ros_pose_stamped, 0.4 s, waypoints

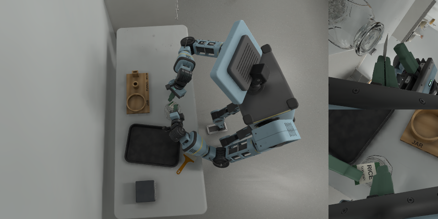R 480 -159 186, 44 22 -87, 47 -88 1, 0. L 461 -105 177, -21 -90 -39, 25 -43 87, 0. Base. Camera 649 393 1562, -8 -34 -94, -97 25 -1
right_pose: {position: {x: 0.4803, y: -0.1593, z: 0.1862}, orientation: {x: -0.938, y: -0.235, z: -0.250, w: 0.057}}
right_gripper: {position: 0.0000}
left_pose: {position: {x: 0.4608, y: -0.1052, z: 0.1775}, orientation: {x: 0.831, y: 0.051, z: -0.158, w: 0.532}}
left_gripper: {position: 0.0002}
base: {forward: 0.0000, left: 0.0000, turn_left: 0.000}

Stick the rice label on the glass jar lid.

right_pose: {position: {x: 0.4804, y: -0.1582, z: 0.1846}, orientation: {x: -0.938, y: -0.234, z: -0.250, w: 0.058}}
left_pose: {position: {x: 0.4612, y: -0.1052, z: 0.1654}, orientation: {x: 0.831, y: 0.051, z: -0.158, w: 0.531}}
left_gripper: {position: 0.0000}
